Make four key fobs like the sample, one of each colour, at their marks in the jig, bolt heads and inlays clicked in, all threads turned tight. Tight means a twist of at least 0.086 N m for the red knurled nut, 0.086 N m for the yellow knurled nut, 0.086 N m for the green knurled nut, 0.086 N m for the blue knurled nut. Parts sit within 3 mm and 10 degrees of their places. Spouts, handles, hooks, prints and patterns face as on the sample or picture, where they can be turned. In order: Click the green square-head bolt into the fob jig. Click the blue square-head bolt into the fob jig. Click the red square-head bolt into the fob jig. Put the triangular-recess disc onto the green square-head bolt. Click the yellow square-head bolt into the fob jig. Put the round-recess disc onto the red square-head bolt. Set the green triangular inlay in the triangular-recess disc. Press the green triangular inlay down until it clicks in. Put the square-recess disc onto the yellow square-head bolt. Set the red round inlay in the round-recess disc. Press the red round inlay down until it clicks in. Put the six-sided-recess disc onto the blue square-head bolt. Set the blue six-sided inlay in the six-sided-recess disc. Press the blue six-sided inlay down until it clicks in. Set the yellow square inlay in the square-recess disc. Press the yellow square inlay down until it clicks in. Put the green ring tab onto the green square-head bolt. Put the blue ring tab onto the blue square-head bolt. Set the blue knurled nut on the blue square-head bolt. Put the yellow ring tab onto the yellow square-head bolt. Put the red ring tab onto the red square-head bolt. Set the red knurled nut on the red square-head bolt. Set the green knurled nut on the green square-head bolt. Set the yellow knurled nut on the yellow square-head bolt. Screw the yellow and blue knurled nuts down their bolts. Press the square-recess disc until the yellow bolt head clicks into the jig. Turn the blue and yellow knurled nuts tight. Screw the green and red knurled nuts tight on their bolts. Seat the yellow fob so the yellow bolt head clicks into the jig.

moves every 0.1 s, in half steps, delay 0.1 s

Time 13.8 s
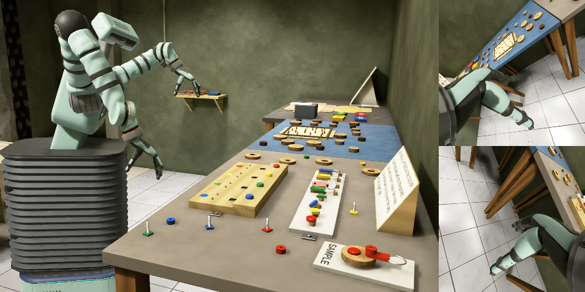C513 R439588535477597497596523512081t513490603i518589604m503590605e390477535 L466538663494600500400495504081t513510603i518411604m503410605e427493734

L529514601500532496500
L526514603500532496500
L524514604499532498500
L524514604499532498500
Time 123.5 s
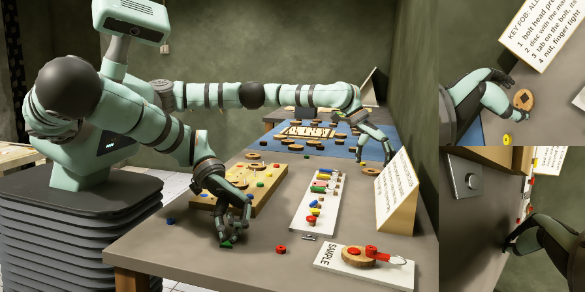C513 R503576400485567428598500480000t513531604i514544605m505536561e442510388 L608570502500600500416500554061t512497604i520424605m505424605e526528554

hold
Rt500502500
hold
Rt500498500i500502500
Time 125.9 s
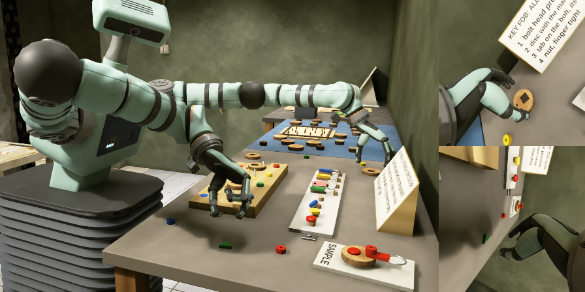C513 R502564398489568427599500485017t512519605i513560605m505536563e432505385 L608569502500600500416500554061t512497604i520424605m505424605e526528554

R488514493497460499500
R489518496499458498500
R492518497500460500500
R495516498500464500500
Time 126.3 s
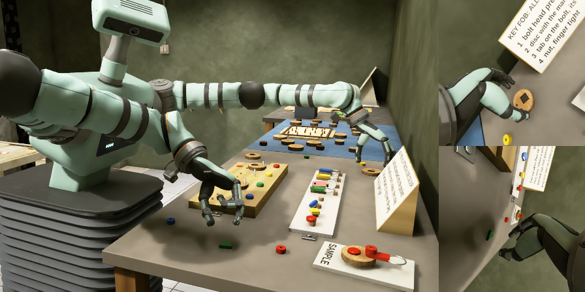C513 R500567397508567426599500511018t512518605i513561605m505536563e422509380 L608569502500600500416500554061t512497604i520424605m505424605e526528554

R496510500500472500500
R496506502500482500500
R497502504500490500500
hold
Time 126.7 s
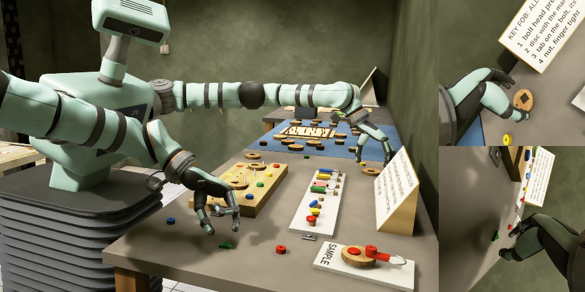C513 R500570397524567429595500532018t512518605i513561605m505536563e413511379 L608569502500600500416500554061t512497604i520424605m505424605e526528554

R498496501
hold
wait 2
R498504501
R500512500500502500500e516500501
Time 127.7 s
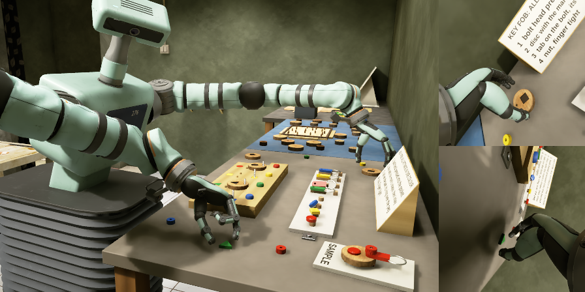C513 R500574397524567430595500532018t512518605i513561605m505536563e415511379 L608570502500600500416500554061t512497604i520424605m505424605e526528554

hold
hold
hold
R497498504t500506500i500495500
hold
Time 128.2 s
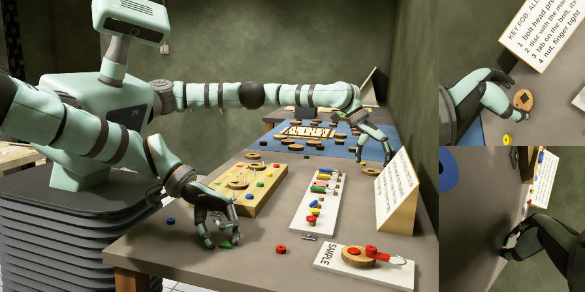C513 R500576397524567430595500532018t512518605i513561605m505536563e416512378 L608569502500600500416500554061t512497604i520424605m505424605e526528554

Rt501506500i500495500
Rt501505500i500495500
Rt500505500i500495500
Rt501506500i501495500
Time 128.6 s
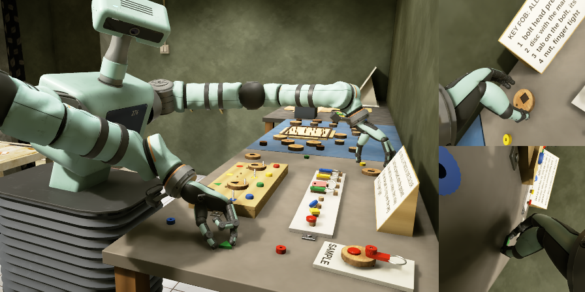C513 R500576397524567430595500532009t512524605i513555605m505536563e416512378 L608569502500600500416500554061t512497604i520424605m505424605e526528554

Rt501502499i501498499
Rt501504499i501496499m500500499
Ri500496499m500500498
R499496503
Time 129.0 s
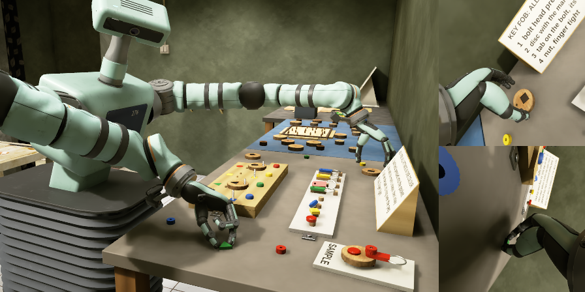C513 R500576397524567430595500532003t513529604i513552605m505537562e416512378 L608569502500600500416500554061t512497604i520424605m505424605e526528554

Rm500500498
R498496501
hold
R498496501503500501500
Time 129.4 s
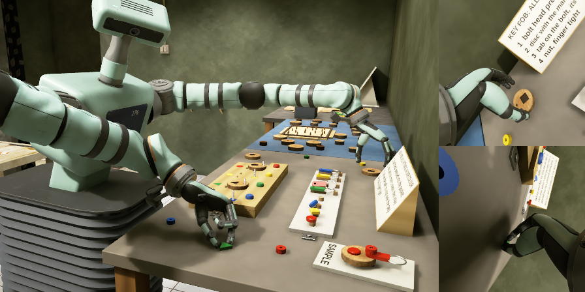C513 R500576397524567430595500532001t513529604i513550605m505537560e416512378 L608569502500600500416500554061t512497604i520424605m505424605e526528554

R498492501512504503500
R499490498523506507500
R500488496535508512500
R502488495546512513500
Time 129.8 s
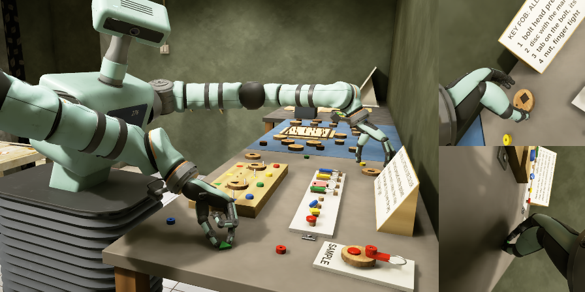C513 R500576397519576438596500529001t513529604i513550605m505537560e414511379 L608569502500600500416500554061t512497604i520424605m505424605e526528554

R502488495551514513500
R502490495553514512500
R501492493554512510500
R499494494554512510500
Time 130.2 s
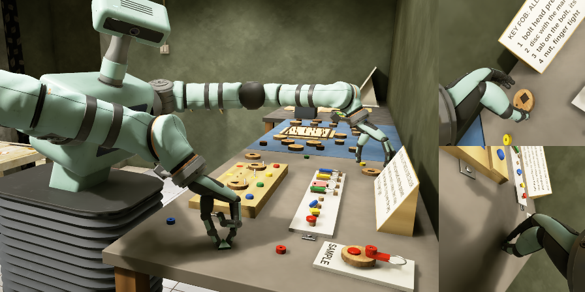C513 R500575396505597476598500519001t513529604i513550605m505537560e409509379 L608569502500600500416500554061t512497604i520424605m505424605e526528554

R498494492554514510500
R498494492553514508500
R499496494554514505500
R499498494555512504500i500500501m500500503
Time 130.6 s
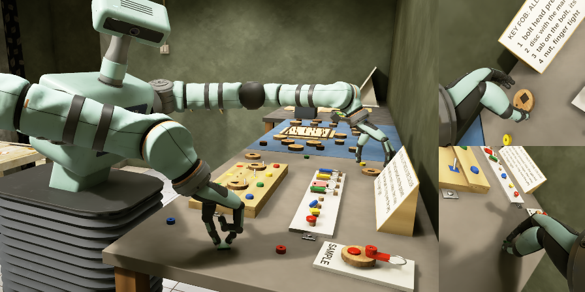C513 R500574396499599511600500510001t513530604i513550605m505537560e408509379 L608569502500600500416500554061t512497604i520424605m505424605e526528554

R499500494555512502500t500504501i500498501
R497500495551512500500t500504500i500497500m500500502
R496498497531508500500t500505500i501494500
Rt500505500i501494500
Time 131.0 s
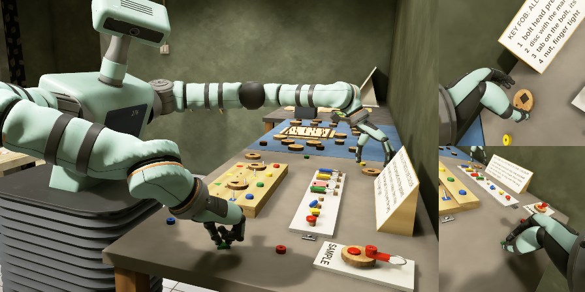C513 R500575395500588548600500500000t513533605i513548606m505536562e407514378 L608569502500600500416500554061t512497604i520424605m505424605e526528554

Rt500502499i501498499
R499496503i500499498m500500499
R499490503t500498499i500502499
R499482503496500500500t500492500i499508499
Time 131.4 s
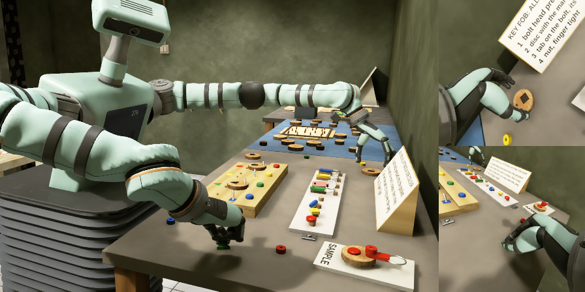C513 R500574395500587549600500500000t513534604i514545606m505536562e407514378 L608569502500600500416500554061t512497604i520424605m505424605e526528554

R497480504487500500500t500486500i499514500m500500501
R498484505478500500500t500486500i499513500
R499484507473500500500
R499484507469500500500
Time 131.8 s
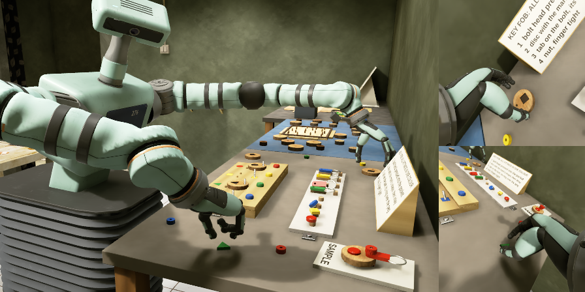C513 R500571395500594535600500500015t513520604i513559605m505536563e406511378 L608569502500600500416500554061t512497604i520424605m505424605e526528554

R498486505467500500500
R498486505469500500500
R499486507471500501500
R499486507473500500500
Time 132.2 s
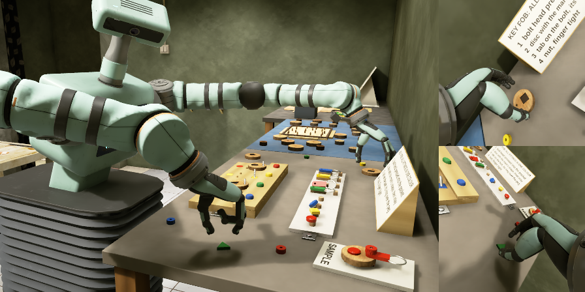C513 R500569395500599515600500500017t513518604i513560605m505536563e405509379 L608569502500600500416500554061t512497604i520424605m505424605e526528554

R498488505478500500500
R497492504485500501500
R499494503491500500500
hold
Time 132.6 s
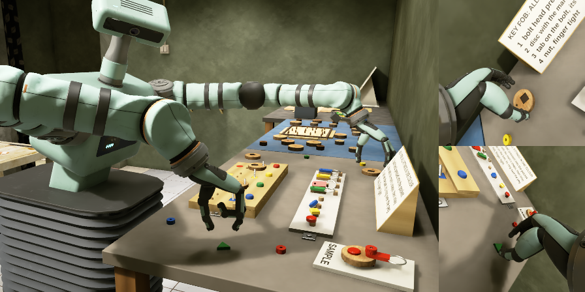C513 R500568395500600500600500500017t513518604i513560605m505536563e406508379 L608569502500600500416500554061t512497604i520424605m505424605e526528554

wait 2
Rt500498501i500503501m500500501
Rt500491502i501511502m499501513
Rt500481501i501520501m498516532
Rt500476499i506522499m499541539
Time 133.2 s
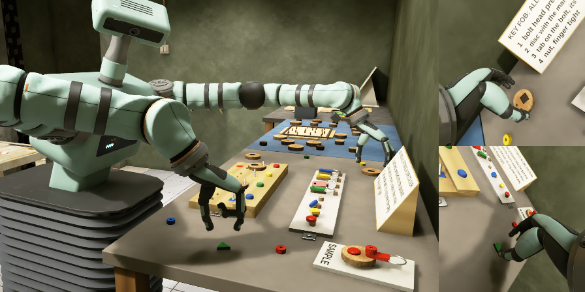C513 R501568395500600500600500500026t513513606i513568607m505536571e406508379 L608569502500600500416500554061t512497604i520424605m505424605e526528554

Rt500480497i505517497m500550528
Ri505509498m502534511
Ri503504499m502519501
hold
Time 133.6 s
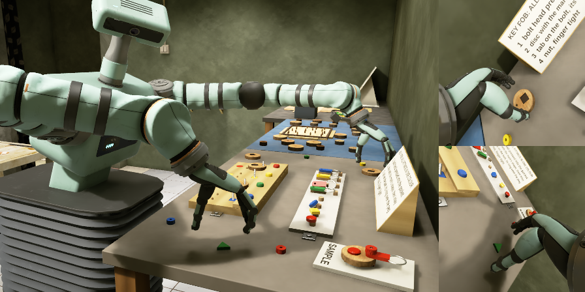C513 R500568395500600500600500500080t513492604i518586605m504582606e406508379 L608569502500600500416500554061t512497604i520424605m505424605e526528554

Rt500499500
hold
hold
R496500500500494500500t500504501i500499500m500499499
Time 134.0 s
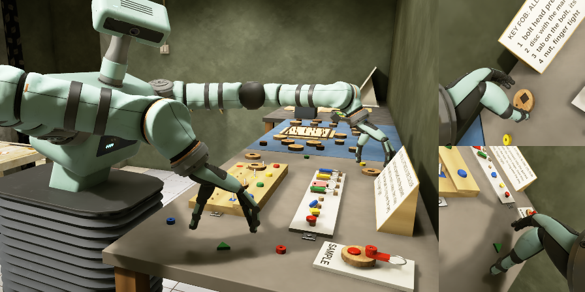C513 R500568395500600500600500500081t513489603i520589604m506589606e406508379 L608569502500600500416500554061t512497604i520424605m505424605e526528554

R493504499500486500500t500511501i500494501m500494499
R494504501500474500500t500513501i500488501m500489500
R496500502500462500500t500513500i500486500m500488500
R498498501500454500500t500512500i500488500m500488500
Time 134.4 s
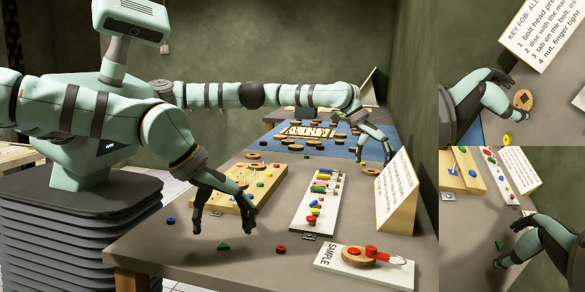C513 R500569395500600500599500515067t513501605i520580606m506581605e405509379 L608569502500600500416500554061t512497604i520424605m505424605e526528554

R499498503500452500500t500512500i500489500m500488500
R499500503500454500500t500512500i500488500m500488500
R499498503500460500500t500506500i500490500m500489500
R499498503499470498500t500504500i500495500m500495500e522502500
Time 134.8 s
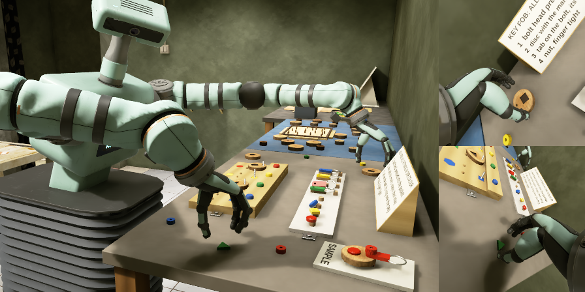C513 R500569395500600500588500548038t513515605i520565605m506566605e408510378 L608569502500600500416500554061t512497604i520424605m505424605e526528554

R496498502499478498500t500499500i500499500
R497496504t500501500i500499500
R499496503m500498500
R498496501500500500500t500502500i500498500m500499500
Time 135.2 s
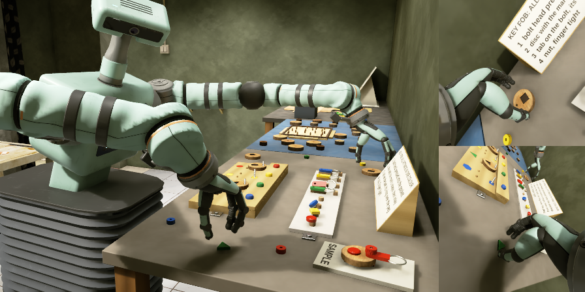C513 R500569395500600500581500559033t513516605i520561605m506563605e410511378 L608569502500600500416500554061t512497604i520424605m505424605e526528554

R498496501m500498500
Rt500502500
R499498503i500501500
R498504501i500501500
R498512501
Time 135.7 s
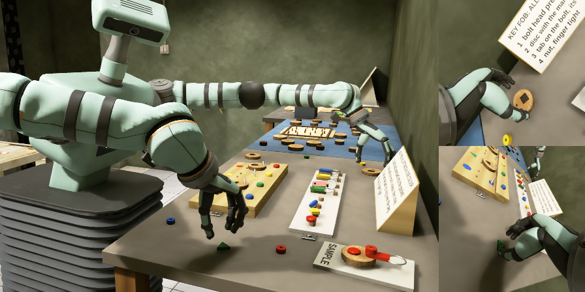C513 R500570395500600500581499559030t513518605i520560605m506561605e410511378 L608569502500600500416500554061t512497604i520424605m505424605e525528554

R498518501
R498522501499500503500
R498516501
R498510501
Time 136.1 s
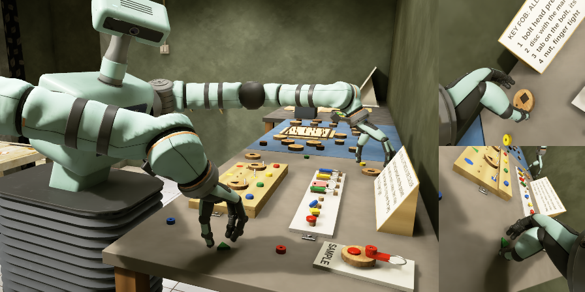C513 R500574395500600500581500559030t513518605i520561605m506561605e411512378 L608569502500600500416500554061t512497604i520424605m505424605e525528554

R498504501
hold
hold
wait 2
R500496504
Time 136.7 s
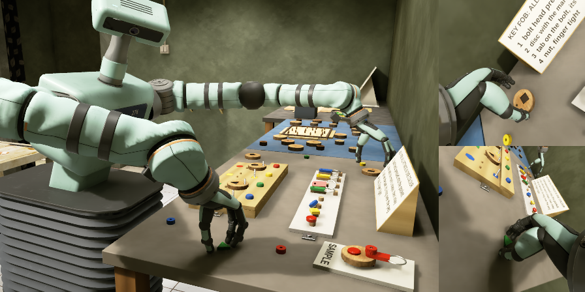C513 R500576394499600500581501559030t513518605i520561605m506561605e411512378 L608569502500600500416500554061t512497604i520424605m505424605e526528554

hold
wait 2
Rt500505500i500495500m500495500
hold
Rt500505500i500495500m500495500
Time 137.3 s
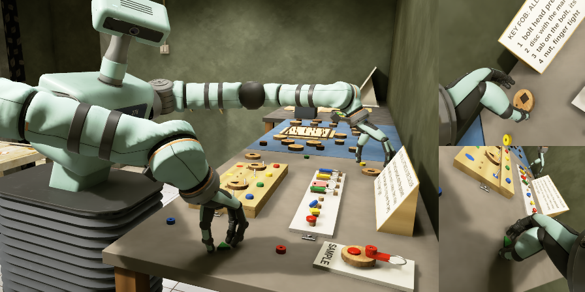C513 R500576395499600500581501559028t513519605i520560605m506560605e412512378 L608569502500600500416500554061t512497604i520424605m505424605e525528554

Rt500505500i500494500m500495500
Ri500494500m500495500
Rt500502500i500494500m500495500
Rt500502499i500499499m500499499
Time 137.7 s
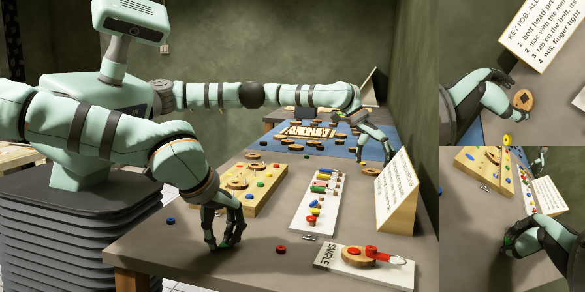C513 R500576395499600500581501559017t513524605i520553606m506554606e412512378 L608569502500600500416500554061t512497604i520424605m505424605e525528554

hold
hold
hold
hold
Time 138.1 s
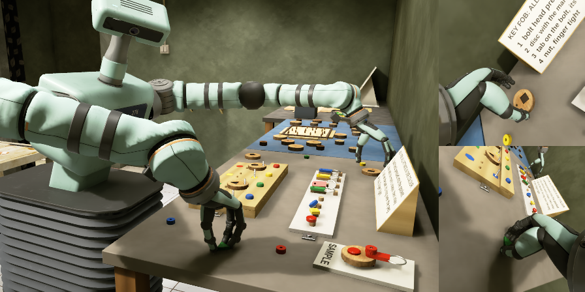C513 R500576395499600500581501559017t513524604i520553605m506554605e412512378 L608569502500600500416500554061t512497604i520424605m505424605e525528554

R499480503504502503500
R499462503510506506500
R503452507521514512500
R508452516532522520500
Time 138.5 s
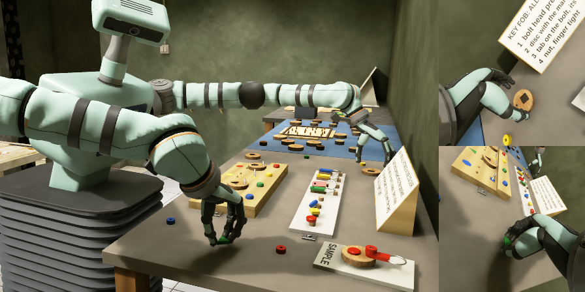C513 R500572395497600503582500557017t513524604i520553605m506554605e412512378 L608569502500600500416500554061t512497604i520424605m505424605e526528554

R514458529540526523500
R517466540544526521500
R519476549545526520500e528520498
R521486552546528518500e522546494 Le501504488
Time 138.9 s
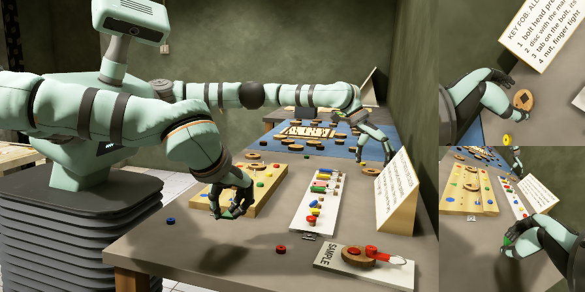C513 R502563401485593533591500541017t513524604i520553605m506554605e416511379 L608570502500600500416500554061t512497604i520424605m505424605e525528554

R522496554549528514500e511566490
R519500553550528511500e506572490
R517502554551528509500e505572493
R518504556550528507500e500572496
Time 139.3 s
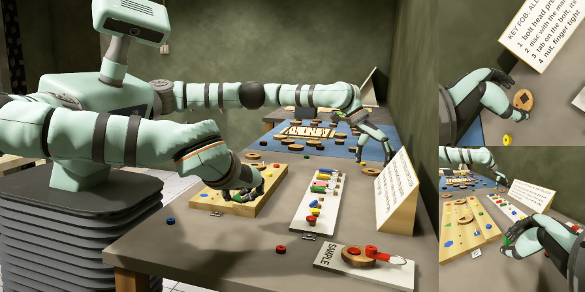C513 R508562414485573567598500521017t513524604i520553605m506554605e418523377 L608569502500600500416500554061t512497604i520424605m505424605e526528554

R518506556551528504500e497574499
R516510557550528502500e496578502
R514514551547526500500e496582506
R512520543539522499500e494588512
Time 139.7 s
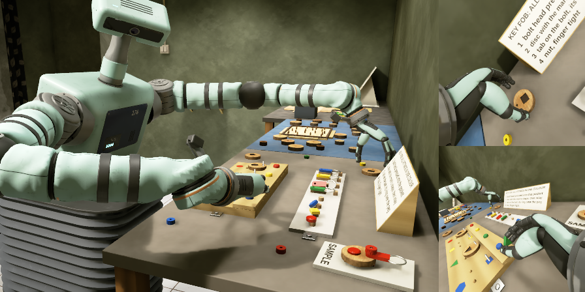C513 R512562426500542591600500500017t513524604i520553605m506554605e416538376 L608569502500600500416500554061t512497604i520424605m505424605e526528554

R507520528530516497500e494582514
R500518513521512497500e492568515
R498510505
R499500503504502498500
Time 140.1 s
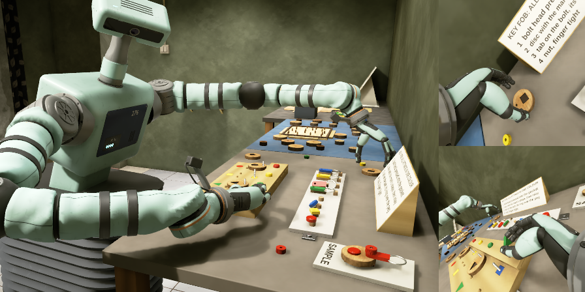C513 R515567433513519597599500487017t513524604i520553605m506554605e414554379 L608570502500600500416500554061t512497604i520424605m505424605e526528554

hold
hold
R498502501
R498504501
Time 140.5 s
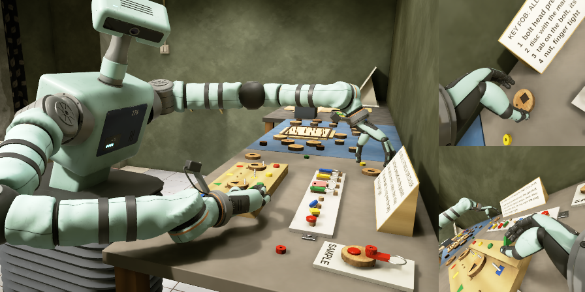C513 R515567433514517598599500486017t513524604i520553605m506554605e413556379 L608569502500600500416500554061t512497604i520424605m505424605e526528554

R498504501e505518506
R496502502e503520507
Re504512505
hold
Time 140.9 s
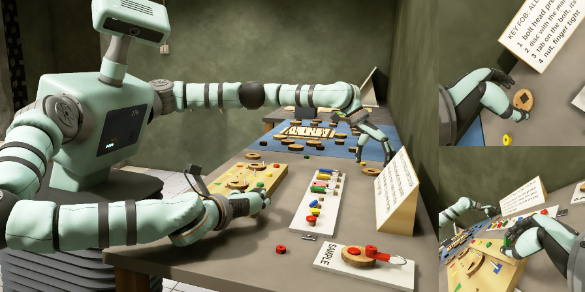C513 R515568433514517598599500486017t513524604i520553605m506554605e413558380 L608570502500600500416500554061t512497604i520424605m505424605e526528554

R499496503
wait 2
Rt500501500m500499500
Rt500499500i500501500m500501500
Rt500498500i500502500m500502500
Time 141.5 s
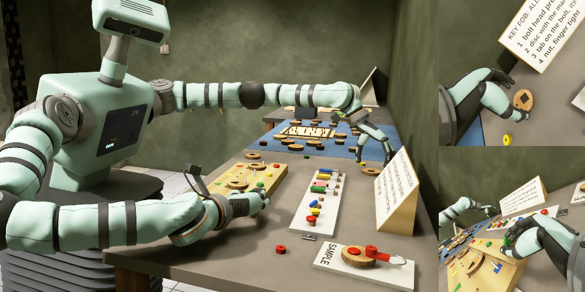C513 R515568433514517598599500486017t513523604i520553605m506554605e413558380 L608569502500600500416500554061t512497604i520424605m505424605e526528554

Rt500498500i500503500m500503500
Rt500497500i500504500m500503500
Rt500495500i500506500m500506500
Ri500505500
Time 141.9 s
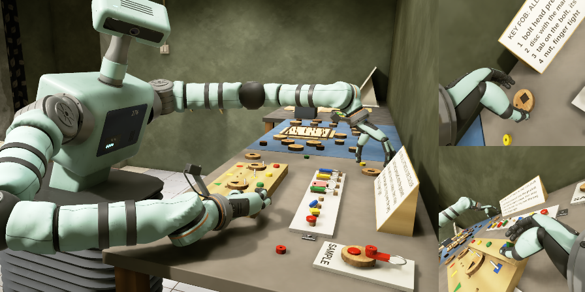C513 R515568433514517598599500486023t513521604i520557605m506557605e413558380 L608569502500600500416500554061t512497604i520424605m505424605e526528554

hold
hold
hold
hold
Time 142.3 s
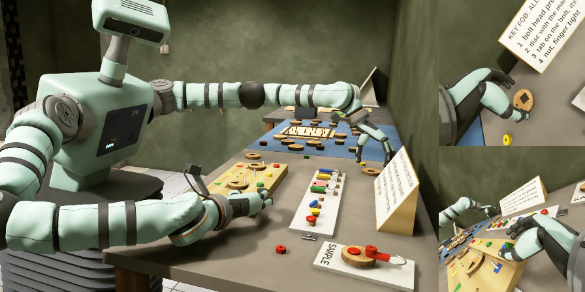C513 R515568433514517598599500486031t513517604i520561605m506561605e413558380 L608569502500600500416500554061t512497604i520424605m505424605e526528554

R498496501
R498486501496500502500
R499476503489500501500e508478494
R499476503472496502500e514460491
R498480505456494506500e521438488
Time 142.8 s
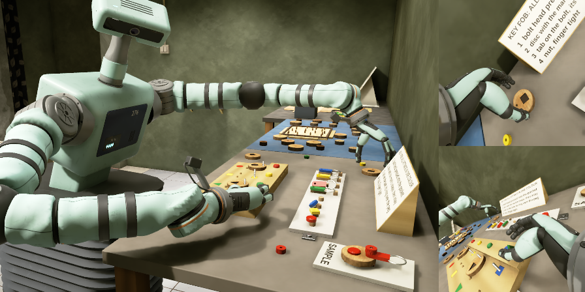C513 R515566433512527595599500487031t513517604i520561605m506561605e414553378 L608569502500600500416500554061t512497604i520424605m505424605e526528554

R498480505445494506500e525420488
R500480504441494506500e530410492
R500478504438494505500e533416500
R499480507438494505500
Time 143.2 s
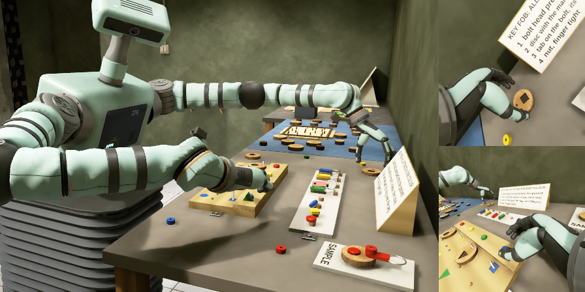C513 R515564433507561579600500492031t513517604i520561605m506561605e417538376 L608569502500600500416500554061t512497604i520424605m505424605e526528554

R499482507444494503500
R500484504452494501500
R500488504463496502500
R498490505476498501500
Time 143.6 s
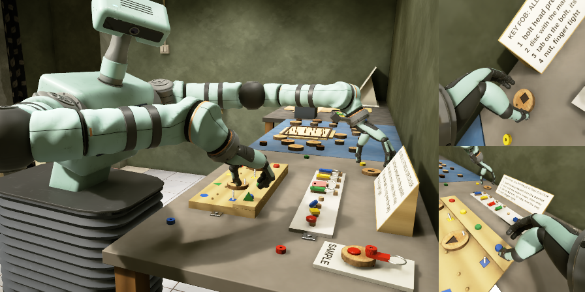C513 R515562433502587550600500496031t513517604i520561605m506561605e423526378 L608570502500600500416500554061t512497604i520424605m505424605e525528554

R499492503487500500500
hold
hold
hold
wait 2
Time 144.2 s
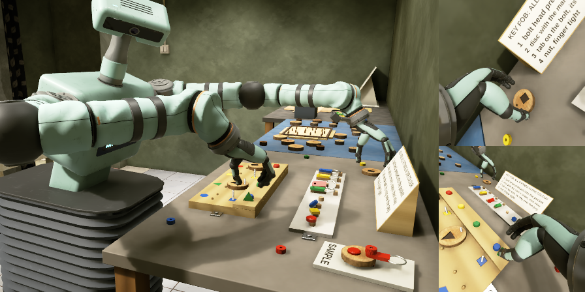C513 R515561433502591542600500496031t513517604i520561605m506561605e426524378 L608569502500600500416500554061t512497604i520424605m505424605e525528554

R496498502
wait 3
R500498504496502500500
R503498507489504501500
R510498511483508502500
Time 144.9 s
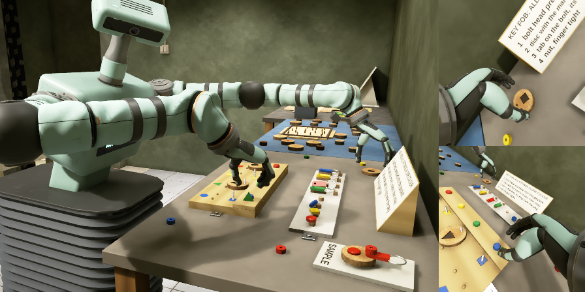C513 R515561433502591541600500495031t513517604i520561605m506561605e426524378 L608569502500600500416500554061t512497604i520424605m505424605e525528554

R513498514477510502500
R515500513475512503500
R517500512472514502500
R515504513470514503500
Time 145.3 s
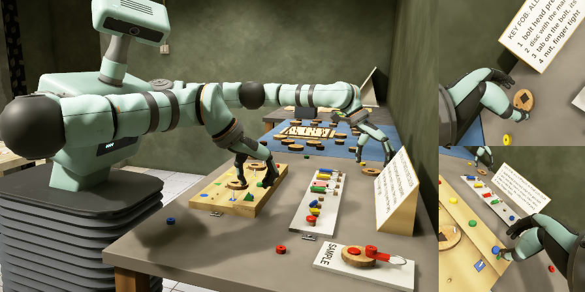C513 R518562435503597526599501488031t513517604i520561605m506561605e433522381 L608569502500600500416500554061t512497604i520424605m505424605e525528554

R511508513471512505500
R506510508475512503500
R500512504479510503500
R497514504487506502500
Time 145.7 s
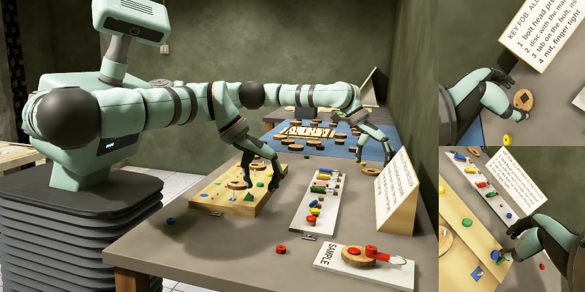C513 R521564436501600505598500478031t513517604i520561605m506561605e443520386 L608570502500600500416500554061t512497604i520424605m505424605e525528554

R498512501
R496506497
R495500494
R495496494
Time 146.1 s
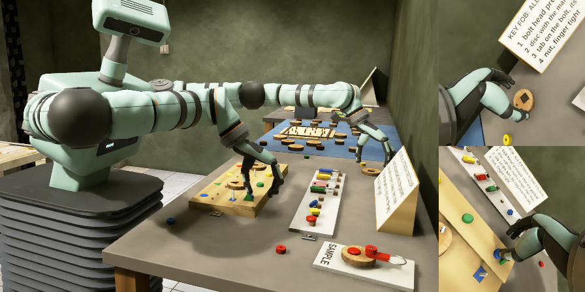C513 R521567436500600500597500476031t513517604i520561605m506561605e446521387 L608570502500600500416500554061t512497604i520424605m505424605e526528554

R496494495
R496494495
R496494495
R495496494
